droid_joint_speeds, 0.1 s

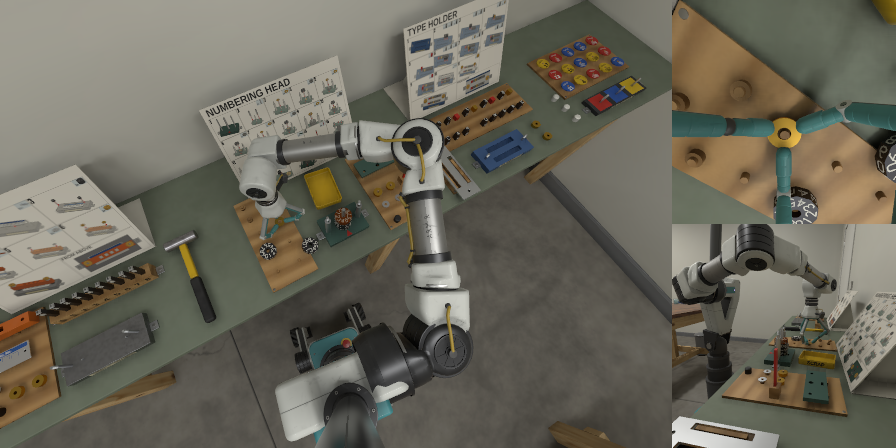R joints 117 20 -113 93 -72 74 52, 520 26 -5, 1 0 -100, -97 -26 0, 24, tips 0 -17 165, 17 10 167, -17 9 167. Torso joints 251. Camera 143 -24 869, 34 -13 -93, -35 -94 0

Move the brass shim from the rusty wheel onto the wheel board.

[0.00, 0.00, 0.00, 0.00, 0.00, 0.00, 0.00, 0.87, 0.000, -0.040, 0.015, 0.060, 0.030, 0.026, -0.060, 0.030, 0.026, 0.000]
